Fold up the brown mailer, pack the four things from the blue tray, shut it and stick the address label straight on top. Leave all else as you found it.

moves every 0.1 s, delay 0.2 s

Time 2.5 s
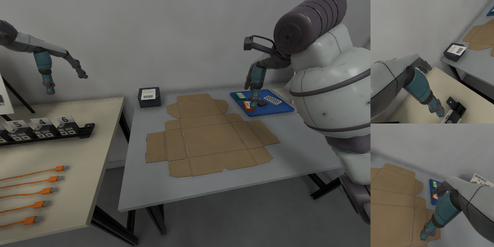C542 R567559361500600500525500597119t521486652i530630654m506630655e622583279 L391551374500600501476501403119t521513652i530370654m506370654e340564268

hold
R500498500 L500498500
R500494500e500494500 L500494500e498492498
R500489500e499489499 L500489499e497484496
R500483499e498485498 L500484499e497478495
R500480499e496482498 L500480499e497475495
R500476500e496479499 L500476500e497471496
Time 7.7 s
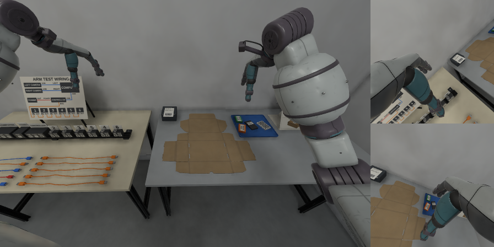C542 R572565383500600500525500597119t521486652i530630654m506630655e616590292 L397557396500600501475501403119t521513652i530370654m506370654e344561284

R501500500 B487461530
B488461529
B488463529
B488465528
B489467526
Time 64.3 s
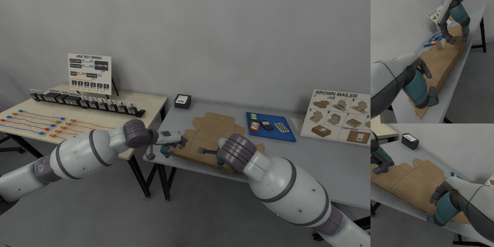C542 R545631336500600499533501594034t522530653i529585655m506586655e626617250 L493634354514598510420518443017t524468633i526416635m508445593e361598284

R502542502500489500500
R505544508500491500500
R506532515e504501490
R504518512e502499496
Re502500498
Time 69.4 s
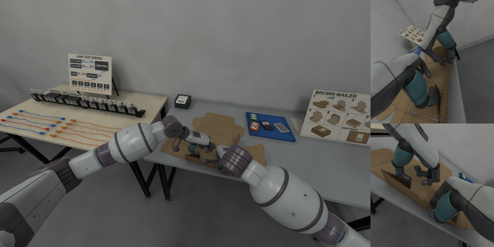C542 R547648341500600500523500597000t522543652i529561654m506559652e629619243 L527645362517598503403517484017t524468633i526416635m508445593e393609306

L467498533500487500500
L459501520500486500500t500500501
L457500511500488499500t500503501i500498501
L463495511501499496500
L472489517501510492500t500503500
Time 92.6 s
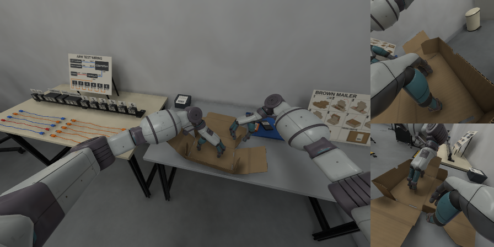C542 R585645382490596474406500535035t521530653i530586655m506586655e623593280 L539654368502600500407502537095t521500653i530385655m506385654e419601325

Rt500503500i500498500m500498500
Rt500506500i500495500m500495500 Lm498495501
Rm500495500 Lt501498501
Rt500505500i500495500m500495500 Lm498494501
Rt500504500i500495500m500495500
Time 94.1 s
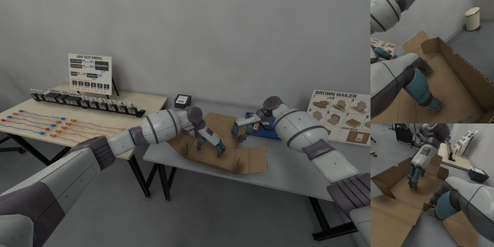C542 R585645382490596474407500535001t522546654i530567655m506567656e623593280 L539654368502600500407502538094t521500653i530385655m506385655e420601325

Rt502516494i499491496m500496497
Rt502516494i499490496m501495497 Lm498493501
Rt501516494i500489495m501494497
Ri500489496
Rt501515495 Lt501500500
hold
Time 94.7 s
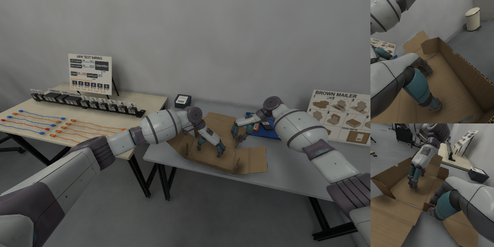C542 R585645382490596474407500536000t522548653i530566655m506568654e623593280 L539654368502600500407502538094t521499653i530385655m506385655e420601325

hold
Lm498492500
hold
R502502501
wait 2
R500501501 Lm498492501
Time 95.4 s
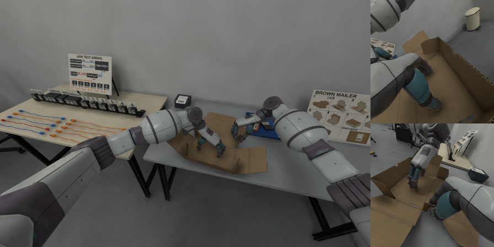C542 R585645382490596474407500536000t522548653i530566655m506567654e623593280 L539654368502600500407501538094t521499653i530385655m506384654e420601325

R498500498502500498500
R495498494504500496500e514501487
R493497490506500495500e518502482
R491498487507501494500 Lm498493502
R490499486508502494500
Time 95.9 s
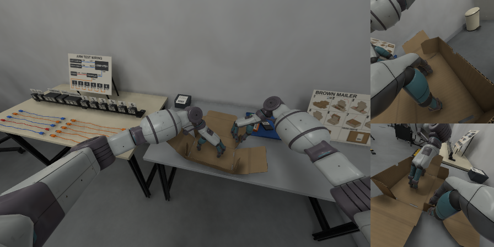C542 R584643379495598480407503536000t521548653i530566655m506567654e627593276 L539654368501600500407501538095t521500653i530385655m506384654e420601325

R489501485508502494500t504516495
R489503484509503494500 Lt501501500
R488505484509503494500 Lm498493501
R488507483509504495500
R488510483509504496500
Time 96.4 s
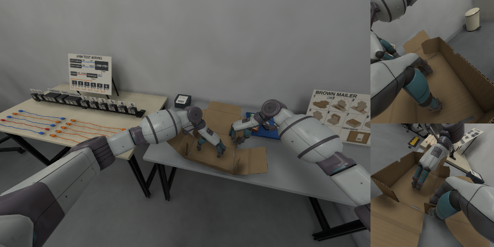C542 R579643374506600494409508541000t520548653i530566655m506566654e636596263 L539654368502600500407502538095t522500653i530385655m506383655e420601325

R491512483510503497500 Lm499495501
R493514483511502499500 Lm499496501
R494517484511501499500t506516494i499489495m500497499
R494519485512500499500 Lt500500501m499497501
R495522487512500499500
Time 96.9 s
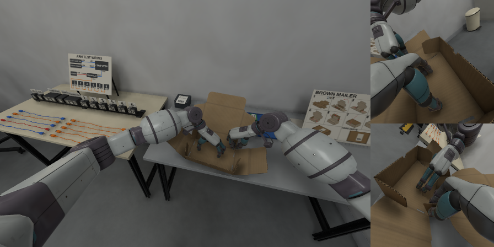C542 R575646367513598513412505548000t520548653i530566655m506566653e642600249 L539654368502600500407502538096t522500653i530385655m506382655e420601325

R496523489511500499500 L499510500t500498500i500502500m499499500
R498517494507499500500 L499498501t500495499i500505500m500504500
L499483500t500491499i500508500m500508500
L500465493t500490500i500510500m501512500
R500505500500500500500 L498455484499499501500t500495500i500505500m500512500e488482506
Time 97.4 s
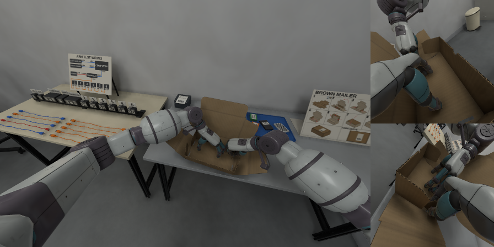C542 R573652362515594530412498548000t522548652i530566654m506566654e644604238 L539652367501600500407501537089t521496653i530388655m505384655e419600325

L493454482495492500500t500496500i500505500m500505500e481484502
L486457486490485499500t500497500i500504500m500505500e475488497
L473466495486479498500t500496500
L462474502484476498500t500489500i500507500m500505500
L455482508484475498500t499500500i500501500m500501500
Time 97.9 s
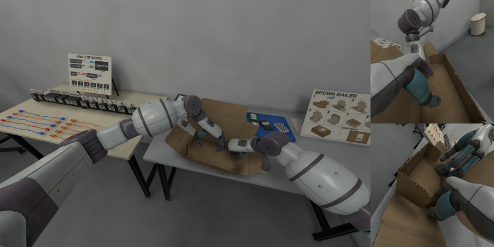C542 R573653362515594531412498548000t522548652i530566655m506566654e644604237 L534630360501600492403503523069t521487653i529398655m506397655e407593325

L452487510484475498500t500501500
L451492511483474498500
L450495511483474498500e452490473
L449499510484474498500e453488471
L449501510484475498500e455488469
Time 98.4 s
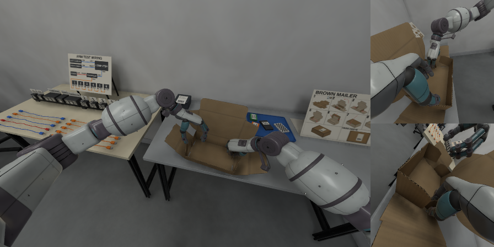C542 R573653362515594531412498548000t522548652i530566655m506566654e644604237 L509621364517592465404506471065t521485653i530400655m506399655e383590313

L449504509484475498500e458487467
L450505509484475498500e461485467
L450506509485475498500e462482466
L450506508485475498500e465479468
L452505507485476498500
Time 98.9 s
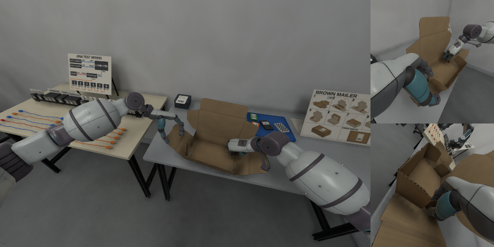C542 R573653362515594531412498548000t522548652i530566655m506566654e644604237 L486621368537580454425497434065t521485653i530400655m506399655e361582297

L458505506487479499500
L475504504493488500500
Rt503515495i499487495 L492502502498496500500
hold
hold
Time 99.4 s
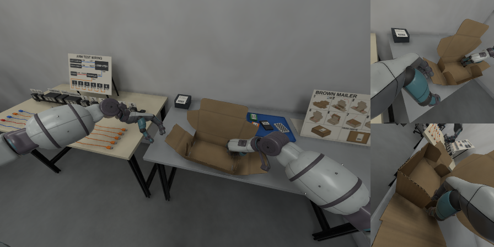C542 R573653362515594531412498548000t522548652i530566655m506566654e644604237 L467623371555570454450483415065t521485653i530400655m506399655e351574286

R499508501 L496515502
R497512502 L492530503
R495515502 L495539502499501500500
R495517502 L503537501
R497515501t501516495i500489496m500497499 L516524495
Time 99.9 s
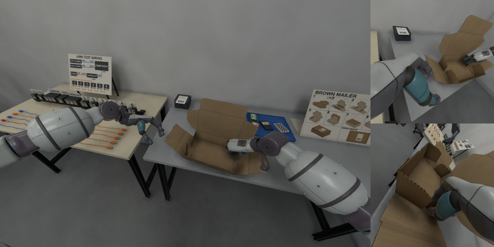C542 R573654363515594531412498548000t522548652i529566655m506566653e643605238 L465631372554570454450483415065t521485653i530400655m506399655e352578286

L527509490501500501500e505505505
L531492490505500506500
L530481490509500510500
L533472488514500511500
L539471485516500511500
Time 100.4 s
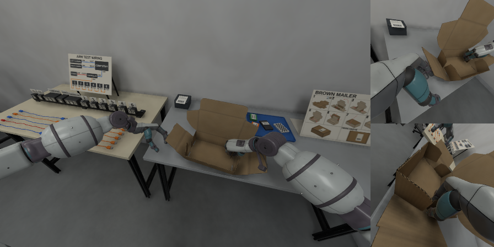C542 R572654363515594531412498548000t522546653i529564654m506563653e643605239 L475636368550574456450484415065t521485653i529400655m506399655e355580289

L544476482517501510500
L546484482518502509500
L542497481521501507500i501500500
L536507481524500505500
L530513480525499504500
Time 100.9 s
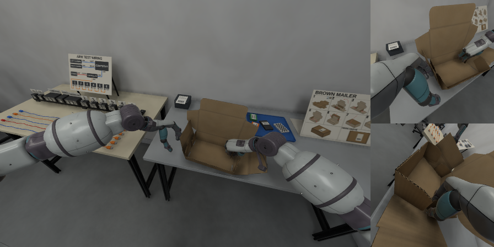C542 R572654363515594531412498548000t522546653i529564654m506563653e643605239 L497625358534593485451505413065t521485653i529400655m506399655e360583295

L528515482525499504500
L525518485524500504500e517539488
L520521489522502503500
L515523492519503501500
L510523496516502500500
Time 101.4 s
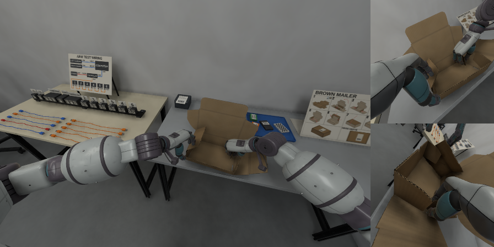C542 R572654363515594531412498548000t522546653i529564654m506563653e643605239 L509631352529593524451536420065t521485653i529399654m506399655e368602290

L509519504511501500500
L509513516505500500500
L510510524500500501500i501501500
L509509527498500502500e513499518
L507507522497500503500e510496518
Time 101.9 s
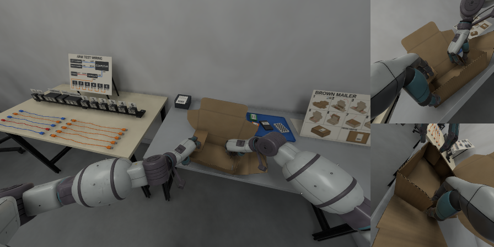C542 R572654363515594532412498548000t522546653i529564654m506563653e643605239 L515637355531585542451552430066t522485653i530398654m506399655e373611286

L503504513496500504500i500501501
L502506508492500506500t499498500i500502501
L503509508488500509500m500501500
L504511509485500511500i500501500
L504513509483500512500t499497500i499499499
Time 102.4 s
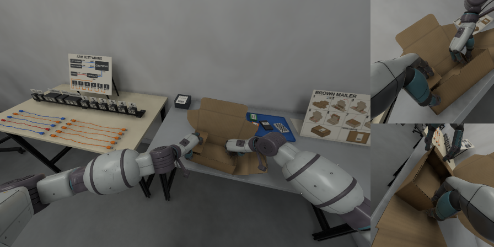C542 R572654363515594532412498548000t522546653i529564654m506563653e643605239 L518638361525590536448544427066t522486653i530400655m506399654e379608296

L503513508484500511500
L501513506487500508500t499496500
L499511504492500505500m500500501
Lt499496500e502496506
Lt499496500
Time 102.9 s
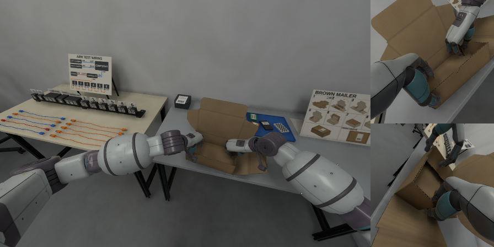C542 R572654363515594531412498548000t522546653i529564654m506563653e643605239 L518643362510599513443516420066t522486653i530399654m506399654e386604306

Lt499496500
hold
L493504496497506502500
L484504484494516504500m500501500
L479504484493525506500t500499500
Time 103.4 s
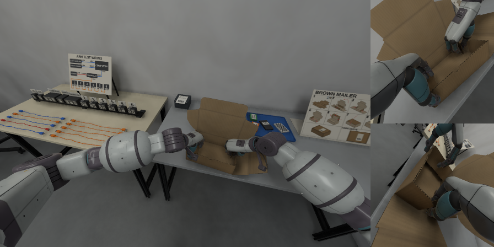C542 R572654363515594531412497548000t522546653i529564654m506563653e643605239 L517643361508599511440514421064t521483653i530399654m506398655e385602307

L481503495494532506500t500502500m499503499
L488503507495536505500t501498500i500503500m499504499
L496503514496537504500t501496500i500505500m500506499
L501503519496536502500i500505500m500499500
L503504523497535501500t500496500i500505500m500498500
